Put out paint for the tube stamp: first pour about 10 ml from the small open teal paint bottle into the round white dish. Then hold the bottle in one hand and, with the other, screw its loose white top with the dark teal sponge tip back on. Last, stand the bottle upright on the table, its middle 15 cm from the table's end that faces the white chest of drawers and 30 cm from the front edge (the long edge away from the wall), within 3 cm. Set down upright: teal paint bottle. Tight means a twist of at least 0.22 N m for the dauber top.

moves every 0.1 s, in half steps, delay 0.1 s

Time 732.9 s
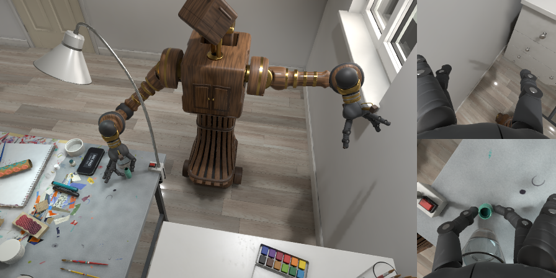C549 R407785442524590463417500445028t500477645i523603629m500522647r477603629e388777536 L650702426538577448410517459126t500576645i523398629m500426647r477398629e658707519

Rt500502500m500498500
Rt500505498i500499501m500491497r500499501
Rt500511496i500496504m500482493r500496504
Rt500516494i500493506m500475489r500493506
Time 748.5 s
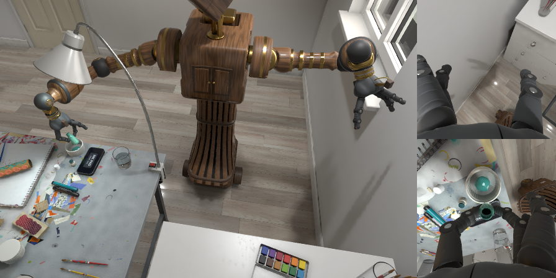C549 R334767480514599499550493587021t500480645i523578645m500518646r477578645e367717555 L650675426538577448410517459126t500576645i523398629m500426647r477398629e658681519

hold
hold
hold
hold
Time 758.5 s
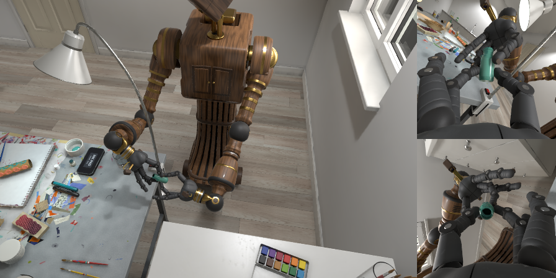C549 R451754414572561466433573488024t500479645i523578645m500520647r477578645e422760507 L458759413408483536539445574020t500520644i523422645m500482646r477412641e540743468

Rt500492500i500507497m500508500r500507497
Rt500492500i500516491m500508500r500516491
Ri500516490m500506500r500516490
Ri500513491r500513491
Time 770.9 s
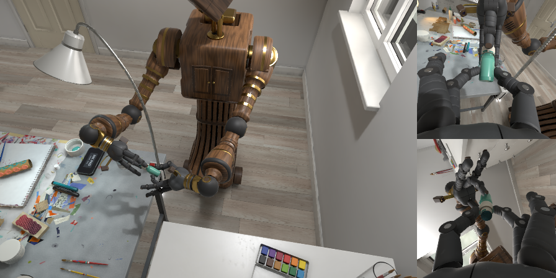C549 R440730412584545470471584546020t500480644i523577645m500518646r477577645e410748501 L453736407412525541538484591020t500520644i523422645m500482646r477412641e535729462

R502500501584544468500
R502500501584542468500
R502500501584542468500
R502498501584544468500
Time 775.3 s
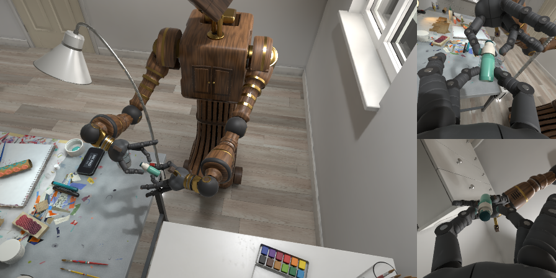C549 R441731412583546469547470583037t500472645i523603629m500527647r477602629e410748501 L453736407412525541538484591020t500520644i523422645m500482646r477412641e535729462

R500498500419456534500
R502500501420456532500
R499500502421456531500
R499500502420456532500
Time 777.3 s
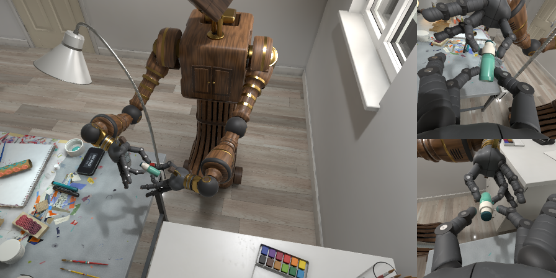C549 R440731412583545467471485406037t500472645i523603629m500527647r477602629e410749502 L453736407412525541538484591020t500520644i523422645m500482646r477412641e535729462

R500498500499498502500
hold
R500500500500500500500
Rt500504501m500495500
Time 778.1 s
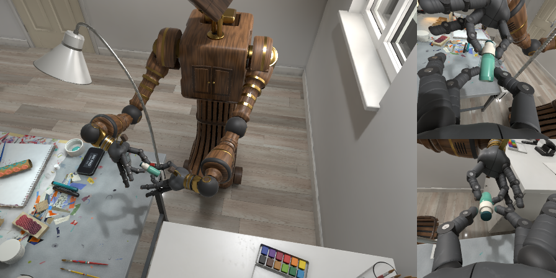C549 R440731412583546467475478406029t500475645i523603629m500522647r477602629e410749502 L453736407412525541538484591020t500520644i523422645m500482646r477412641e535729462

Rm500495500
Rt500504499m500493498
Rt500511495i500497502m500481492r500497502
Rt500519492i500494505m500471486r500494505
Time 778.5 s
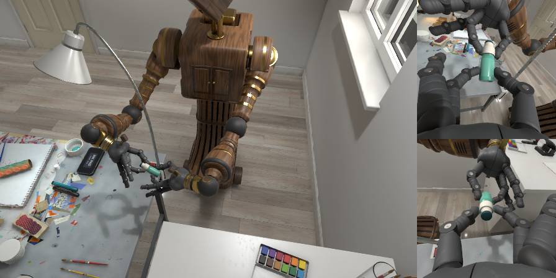C549 R440731411583546467475478406024t500478646i523603629m500520647r477602629e410749502 L453736406412525541538484591020t500520644i523422645m500482646r477412641e535729462

R502500501507504497500t500521490i500494505m500469484r500494505
R500500500537520486500t500521491i500494505m500469485r500494505
R499498502567534474500t500514495i500494505m500478491r500494505
R500498500580540468500t500512496i500493505m500481493r500493505
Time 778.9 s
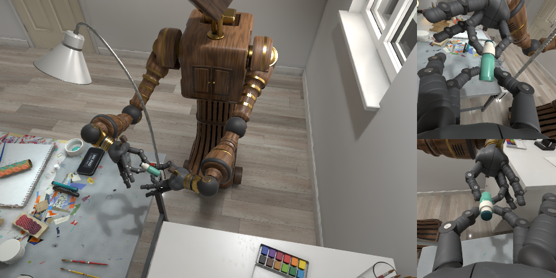C549 R440731411583546468468491406020t500480644i523596634m500518646r477596634e410749501 L453736407412525541538484591020t500520644i523422645m500482646r477412641e535729462

R500500500582542467500t500514495i500493505m500478491r500493505
R500500500581542469500t500516494m500475489r500496503
R500500500581542469500t500519493i500496503m500472487r500496502
R499500502581542469500t500521491m500469484r500498501
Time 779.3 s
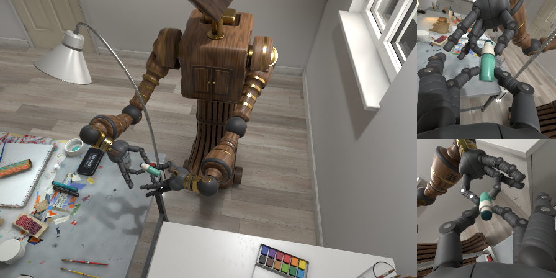C549 R440731411584546470447553433021t500479645i523589640m500518646r477589640e410748500 L453736407412525541538483591020t500520644i523422645m500482646r477412641e535729462

R499500502573538471500i500499500m500469485
R500500500544522483500i500501499r500497502
Rr500496502
R500498500
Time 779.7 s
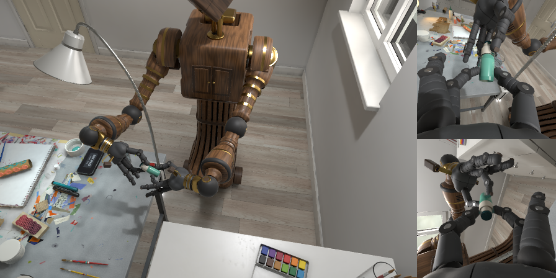C549 R440731412585545471450585482021t500479645i523585642m500518646r477587641e410748500 L453736407412525541538483591020t500520644i523422645m500482646r477412641e535729462

R499498502500500500500
Rr500498501
Rt500525489m500464480r500498501 Lt500473488i500501500m500539477
Rt500529486m500459475r500497501 Lt500471486m500542474
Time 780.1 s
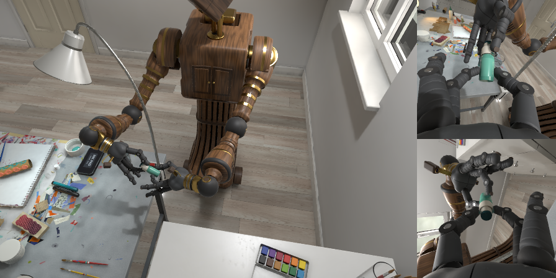C549 R440731412585545472450585483021t500479645i523584643m500518646r477583643e410748500 L453736407412525541538483591020t500520644i523422645m500482646r477412641e535729462

R500500500507504497500t500530485m500458474 Lm500543473
R500500500529516488500m500458473r500498501
R500498500551526480500r500498501
R500498500551526480500
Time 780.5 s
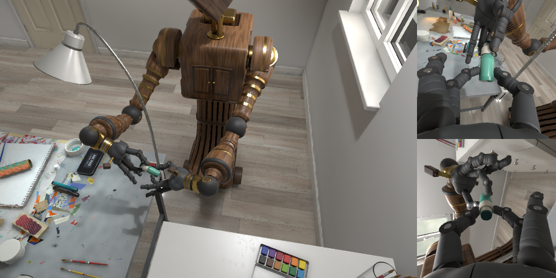C549 R440731412585544471453588494020t500480644i523584643m500517646r477580644e410748500 L453736406412525541538483591020t500520644i523423645m500482646r477412641e535729462

R500500500544522483500
R499500502537520486500
R499500502532516487500
R499500502529516488500
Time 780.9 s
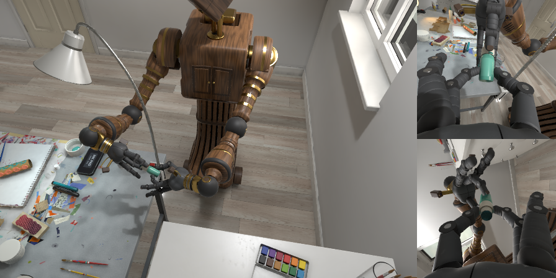C549 R440731412586543471466589532020t500480644i523584643m500518646r477578645e410748501 L453736407412525541538483591020t500520644i523423645m500482646r477412641e535729462

R500498500531516489500
R500498500531516489500
R500498500526514488500
R499498502516508494500
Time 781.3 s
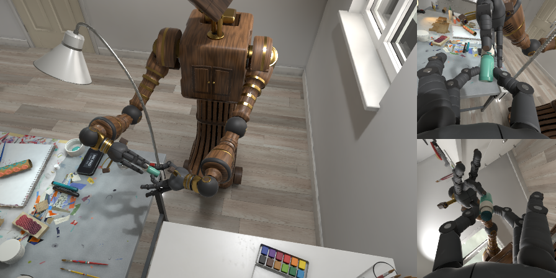C549 R440731412586542471478581554020t500480644i523584643m500518646r477578645e410748501 L453736407412525542538483591020t500519644i523423645m500482646r477412641e535729462

hold
hold
R500498500
hold
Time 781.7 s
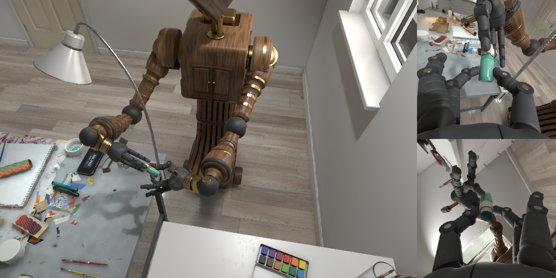C549 R440731412586542471482578560020t500480644i523584643m500518646r477578645e410748501 L453736407412525542538483591020t500519644i523423645m500482646r477412641e535729462

hold
hold
hold
hold
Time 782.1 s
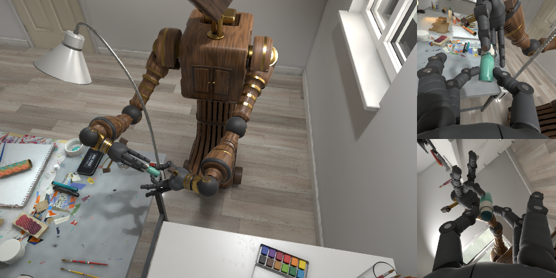C549 R440731412586542471482578560020t500480644i523584643m500518646r477578645e410748501 L453736407412525542538483591020t500519644i523423645m500482646r477412641e535729462

hold
hold
hold
R500498500511506493500
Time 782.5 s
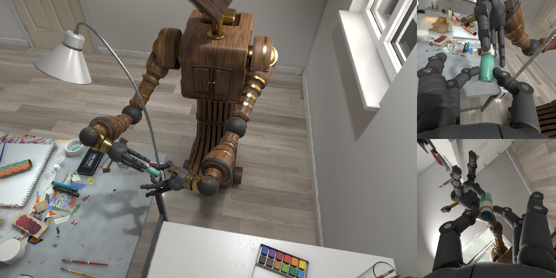C549 R440731412586542471482578560020t500480644i523584643m500518646r477578645e410748501 L453736407412525542538483591020t500519644i523423645m500482646r477412641e535729462

R500498500521512490500
R499498502516510494500
hold
R499498502503500499500
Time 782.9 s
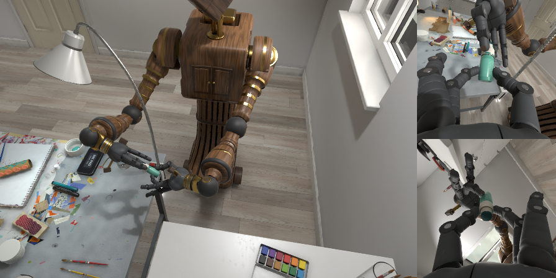C549 R440731412586541471489572568020t500480644i523584643m500518646r477578645e410749501 L453736407412525542538483591020t500518644i523423645m500481647r477412641e535729462

hold
hold
hold
hold
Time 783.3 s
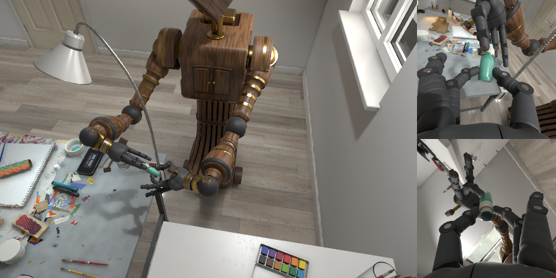C549 R440731412586542471488572569020t500480644i523584643m500518646r477578645e410748501 L453736407413525542539483591019t500518643i523423645m500481647r477412641e535729462

hold
hold
hold
hold
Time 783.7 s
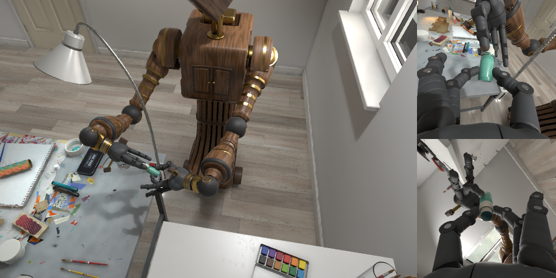C549 R440731412586542471488572569020t500480644i523584643m500518646r477578645e410748501 L453736407413525542539483591019t500518643i523423645m500481647r477412641e535729462

R500498500510506495500
R500498500520510491500
R500498500513508494500
hold
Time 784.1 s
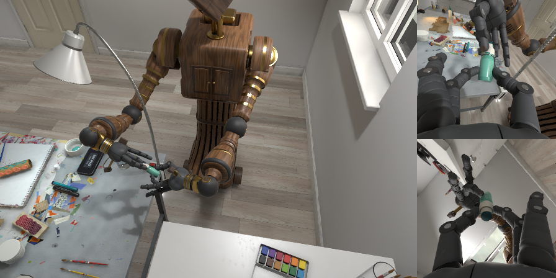C549 R440731412586541471493567574020t500480644i523584643m500518646r477578645e410748501 L453736407413525542538483591019t500518643i523423645m500481647r477412641e535729462

hold
hold
hold
hold
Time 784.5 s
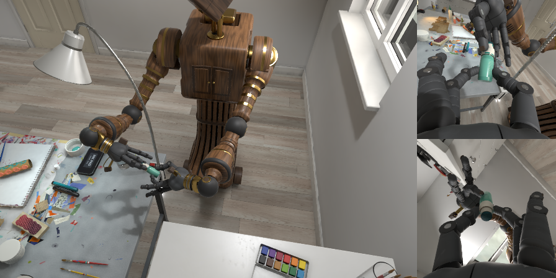C549 R440731412586541471494566575020t500480644i523584643m500518646r477578645e410749501 L453736407413525542538483591019t500518643i523423645m500481647r477412641e535729462

hold
hold
R499498502492504512500t500527487m500460477r500499500
R501496503482506524500t500522491i500504498m500468484r500498501
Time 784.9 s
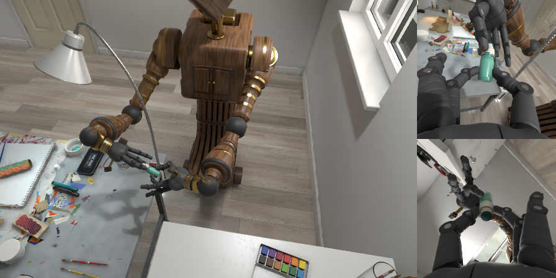C549 R440731412586541471494566575020t500480644i523584643m500518646r477578645e410749501 L453736407413525542538483591019t500518643i523423645m500481647r477412641e535729462

R502496504476508527500t500516494i500503498m500476490r500498501
R502496504472510529500t500511496i500503498m500482493
R502498504472512529500t500509497m500486495
R502498504475516529500t500507498i500499500m500488496r500501499
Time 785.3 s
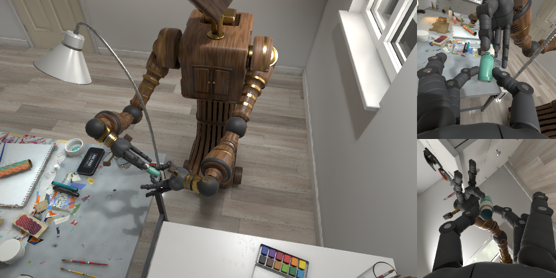C549 R441731412575551458483576563021t500480645i523587641m500519647r477576646e410751505 L453736407412525542538483591019t500518643i523423645m500481647r477412641e535729462

R504498505481524526500t500506499m500490497
R505498503488532523500t500505498m500491497r500503499
R505498503492530521500t500505499i500498501m500492498r500505498
R505498503494526517500t500504499i500499500m500493498r500506497 Lt500475488m500542475
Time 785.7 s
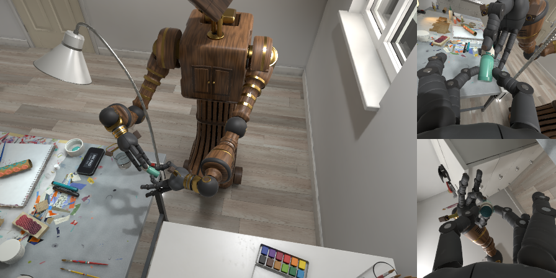C549 R441731412555557438477581554022t500479645i523585642m500519647r477577645e413757510 L453736407412525541538484591019t500518643i523423645m500481647r477412641e535729462

R502498501496516510500i500500499r500506497 Lt500473486m500545471
Ri500503498m500494498r500507496 Lt500475488m500542474r500500499
Ri500505497r500506496 Lt500480492i500502501m500535482r500501501
Rr500505497 Lt500482493m500532484
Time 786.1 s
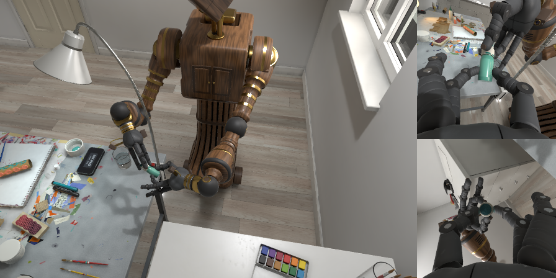C549 R441731412542559431478581555023t500478645i523585641m500519647r477584642e418760510 L453736407412525541538484591019t500518643i523423645m500481647r477412641e535729462

Rt500504499i500504498r500504497 Lt500479491i500501500m500536480r500498499
Ri500503498m500495499r500504498 Lt500485494i500501501m500528487r500499499
Lt500487496m500523490
Rt500503499i500502499r500502499 Li500499500r500499500
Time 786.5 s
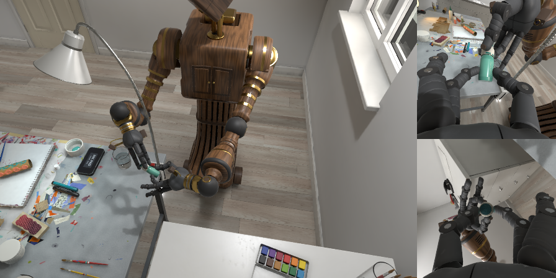C549 R441731412542559431478581555023t500478645i523590639m500520647r477590639e418760510 L453736407412525541538484591020t500519644i523424646m500481647r477413641e535730462

hold
hold
Rr500501499
Li500499499m500523490r500502501
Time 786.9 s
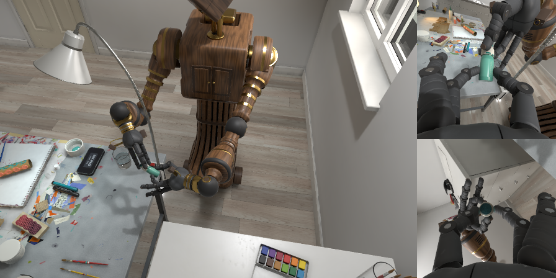C549 R441731412542559431478581555023t500479645i523592637m500520647r477592638e418760510 L453736407412525541538484591021t500520645i523424646m500481647r477413641e535729462

hold
hold
Lr500503501
hold
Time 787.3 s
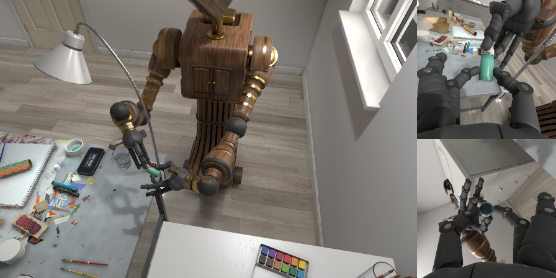C549 R441731412542559431478581555023t500479645i523592637m500520647r477592637e418760510 L453736407412525541538484591021t500520645i523423645m500481647r477414642e535729462

Lr500503501
Rt500507498i500501499m500488496 Lt500488496i500497499m500520492r500499500
Rt500513495i500499500m500479492r500498502 Lt500498498i500489495m500508496r500491495
Rt500519492i500497502m500471487r500495504 Lt500509500i500480488m500493499r500485490
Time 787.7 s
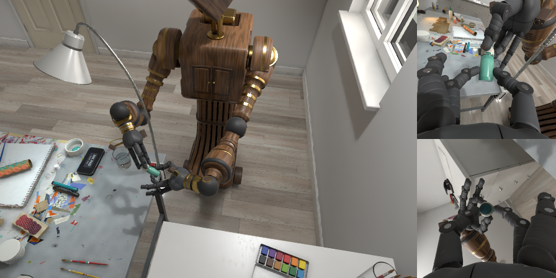C549 R441731412542559431478581555023t500479645i523592637m500520647r477592637e418760510 L453736407412525541538484591021t500520645i523422645m500481647r477417643e535729462

Ri500493504m500472487r500493504 Lt500512500i500482488m500488500r500484488
Ri500493504r500493504 Lt500513500i500485489m500486500r500489491
Ri500493504r500495503 Lt500508500i500491493r500492494
Rt500513496i500493504m500480492r500493503 Lt500504500m500496500
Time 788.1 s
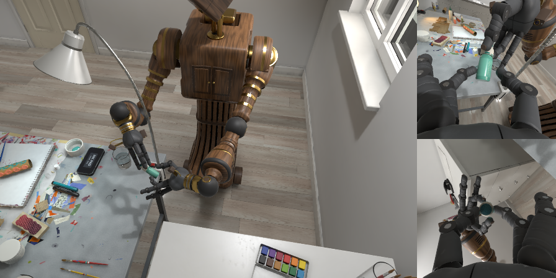C549 R441731412542559431478581555020t500480645i523587640m500518647r477586641e418760510 L453736407412525541538484591040t500529645i523403633m500472646r477401632e535729462

Rt500508497i500493504m500487495r500494503 Lt500501500m500500501
R493496503 L507496497i500499499m500501500
R481490507t500508497r500497501 L517494492
R474484512499498502500m500486495r500498501 L531490489m500501500
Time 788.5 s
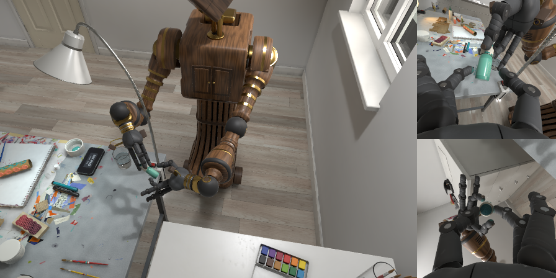C549 R441731413542558431478581555022t500479645i523579645m500519647r477580644e417760510 L453736406412525541538484591047t500533645i523398630m500468647r477397629e535729462

R471484512498494506500 L540486490
R467490510496488517500 L544480495
R462502507495482530500 L544478505
R453520503495476542500 L540480509
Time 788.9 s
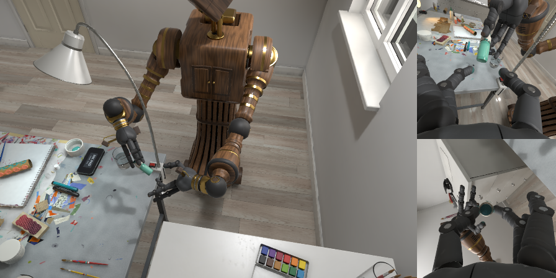C549 R434728415542560432470580552022t500479645i523578645m500519647r477578645e408756512 L461733404412525541538484591046t500533645i523398629m500469647r477397629e539731461

R444540498498472548500t500510497m500485495 L530484509
R439556495498470551500t500511496m500482493 L517490506
R439566492499468549500t500513496m500479492 L508496503
R440572490501466550500t500515494m500477490
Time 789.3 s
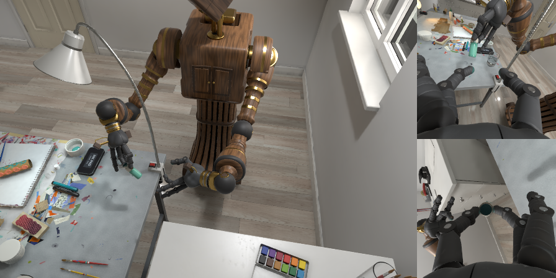C549 R422736414532571437435565540021t500479645i523578645m500519647r477578645e405754513 L468729406412525541538484591046t500533645i523398629m500469647r477397629e542735462

R442576491501466550500t500517494m500475489
R443578492501464550500t500518493m500472487
R446580492502464549500
R455578493502466546500
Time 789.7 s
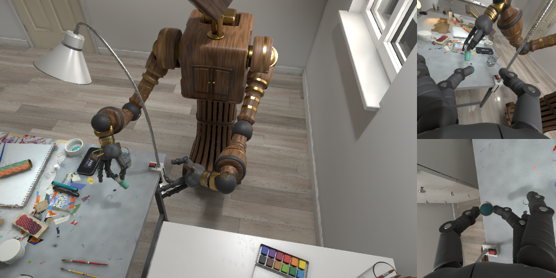C549 R409753412519581445408535519020t500480645i523578645m500518647r477578645e406756514 L468729406412525541538484591046t500533645i523398629m500469647r477397629e542735462

R465572495502468542500
R479558496501474532500
R491542499503482521500
R497524501501488513500t500515494m500476489
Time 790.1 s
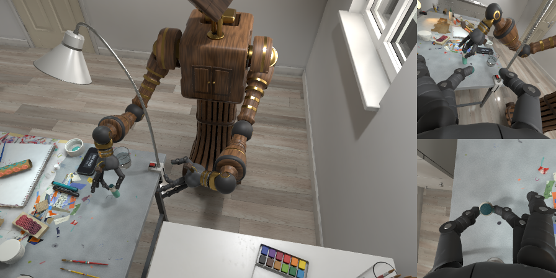C549 R400769411507586449400506496020t500480645i523578645m500518647r477578645e410759515 L468729406412525541538484591046t500533645i523398629m500469647r477397629e542735462

R500508500t500510497i500499500m500484494r500499500
Rt500508497m500487495
hold
hold
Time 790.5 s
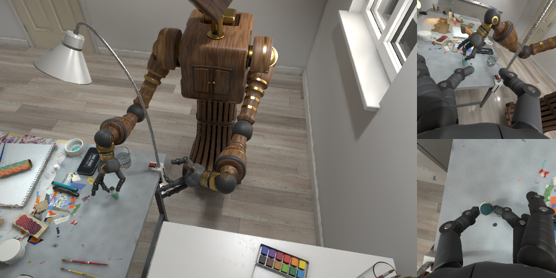C549 R400773411505586450400500490021t500480645i523577645m500518647r477577645e411760516 L468729406412525541538484591046t500533645i523398629m500469647r477397629e542735462

hold
hold
R502496501
hold
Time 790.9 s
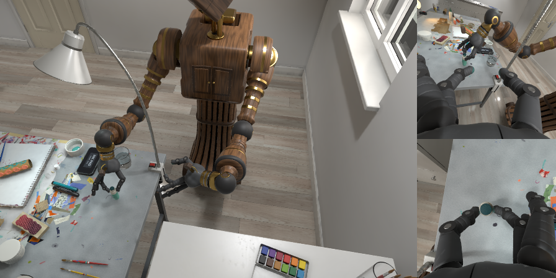C549 R400773411505586450400500490021t500479645i523577645m500519647r477577645e411760516 L468729406412525541538484591046t500533645i523398629m500469647r477397629e542735462

hold
hold
hold
hold
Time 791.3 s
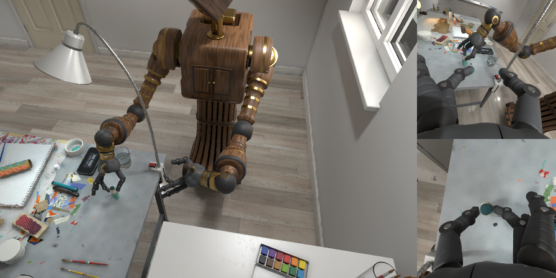C549 R400772411505586450400500490021t500479645i523577645m500519647r477577645e411760516 L468729406412525541538484591046t500533645i523398629m500469647r477397629e542735462

hold
hold
hold
R499512502
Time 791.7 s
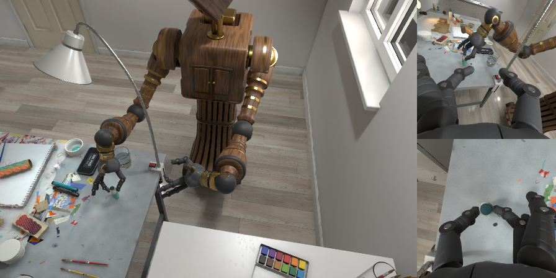C549 R400772411505586450400500490021t500479645i523577645m500519647r477577645e411760516 L468729406412525541538484591046t500533645i523398629m500469647r477397629e542735462

R498522503499500502500
R498526503
R498524503
R499520502
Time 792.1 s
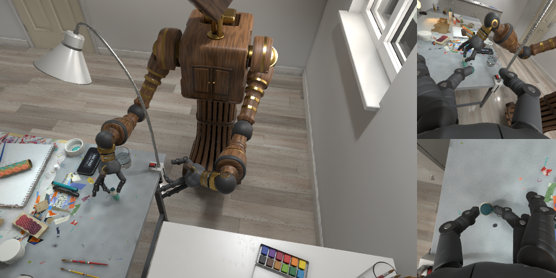C549 R400776411504586449400499490021t500479645i523577645m500519647r477577645e412761517 L468729406412525541538484591046t500533645i523398629m500469647r477397629e542735462

R500512500
hold
hold
hold
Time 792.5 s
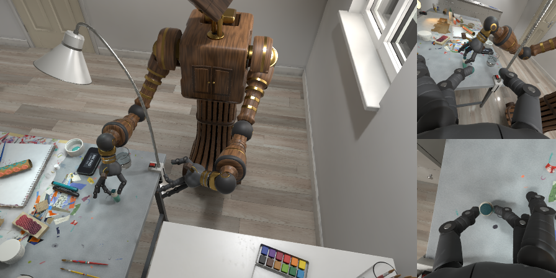C549 R400779411504586449400499490021t500479645i523577645m500518647r477577645e412762518 L468729406412525541538484591046t500533645i523398629m500469647r477397629e542735462

hold
R499502502
hold
Rt500509497m500485495r500501500
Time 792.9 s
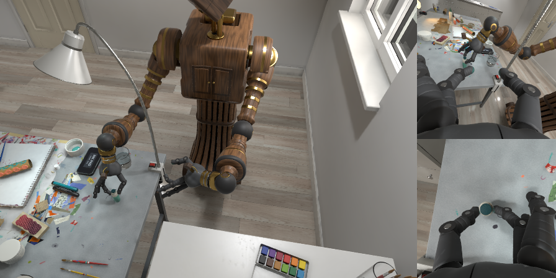C549 R400779411504586449400499490021t500479645i523577645m500518647r477577645e412762519 L468729406412525541538484591046t500533645i523398629m500469647r477397629e542735462

Rt500511496m500482493
Rt500513496m500480492
Rt500515495m500477491
Rt500517494m500475489
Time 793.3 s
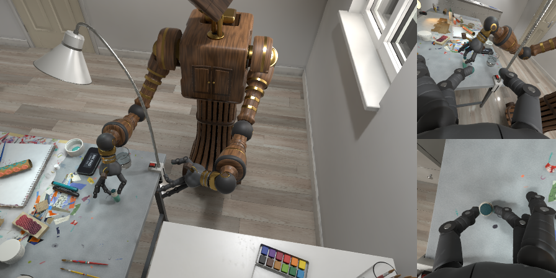C549 R400779411504586449400499490021t500479645i523577645m500518646r477578645e412762519 L468729406412525541538484591046t500533645i523398629m500469647r477397629e542735462

Rt500518493m500472487
hold
Rt500513496m500480492
Rt500504499m500494498
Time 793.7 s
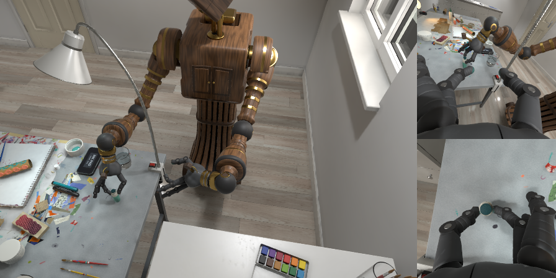C549 R400779411504586449400499490020t500480645i523577645m500518646r477578645e412762519 L468729406412525541538484591046t500533645i523398629m500469647r477397629e542735462

Rt500499500m500501500
Rt500498500m500502500
Rt500497500m500503500
Rt500495500i500502499m500505500r500502499
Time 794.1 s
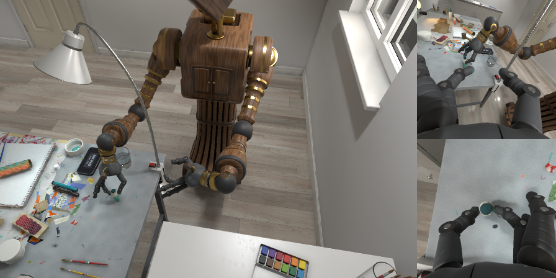C549 R400779411504586449400499490024t500478645i523577645m500520647r477578645e412762519 L468729406412525541538484591046t500533645i523398629m500469647r477397629e542735462

Rt500489500i500513493m500511500r500513493
Ri500517491m500509500r500514492
Rt500493500i500518489r500514492
Rt500497500i500513491r500513491
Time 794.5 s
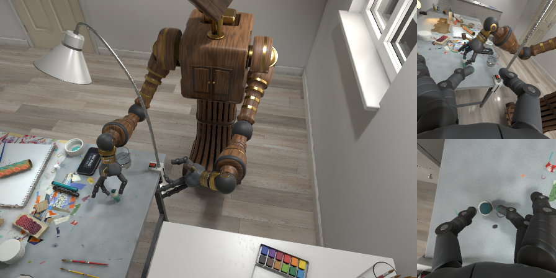C549 R399780411504586449400499490040t500470645i523587641m500528647r477587641e412762519 L468729406412525541538484591046t500533645i523398629m500469647r477397629e542735462

R500496500i500506495r500511492
R500482504i500507494r500508493
R499466509i500504496
R500450514i500503497
